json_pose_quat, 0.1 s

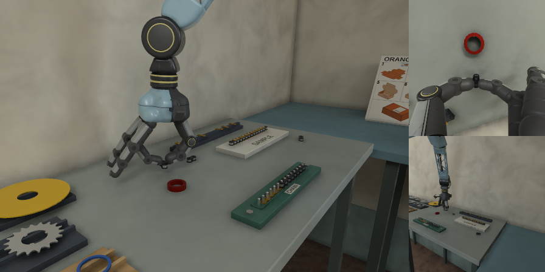R 730 113 893, 3 5 -100, 41 91 6, 6, tips 0 -18 159, 30 112 167, 0 12 160, -30 111 168. Camera 221 524 1159, 65 -70 -30, -74 -68 0
{"arm": {"position": [0.730, 0.113, 0.893], "rotation": [0.009, 0.208, 0.978, 0.027], "gripper": 0.006, "thumb": [0.000, -0.018, 0.159], "index": [0.030, 0.112, 0.167], "middle": [0.000, 0.012, 0.160], "ring": [-0.030, 0.111, 0.168]}}

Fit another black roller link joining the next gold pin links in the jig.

{"arm": {"position": [0.689, 0.098, 0.915], "rotation": [0.007, 0.291, 0.956, 0.023], "gripper": 0.000, "thumb": [0.000, -0.012, 0.156], "index": [0.030, 0.106, 0.171], "middle": [0.000, 0.004, 0.156], "ring": [-0.030, 0.103, 0.173]}}
